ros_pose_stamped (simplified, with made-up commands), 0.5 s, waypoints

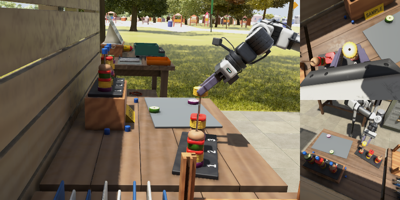R 861 -76 180, 60 -36 -71, -51 -86 0, 42. Base. Camera 1359 780 403, -34 -90 -26, -94 34 3
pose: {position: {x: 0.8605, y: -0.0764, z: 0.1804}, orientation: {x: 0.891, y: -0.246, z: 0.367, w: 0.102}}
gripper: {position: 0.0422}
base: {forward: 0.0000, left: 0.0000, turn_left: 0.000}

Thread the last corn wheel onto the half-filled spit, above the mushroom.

pose: {position: {x: 0.8603, y: -0.0759, z: 0.1284}, orientation: {x: 0.892, y: -0.246, z: 0.366, w: 0.103}}
gripper: {position: 0.0362}
base: {forward: -0.0001, left: 0.0001, turn_left: 0.000}
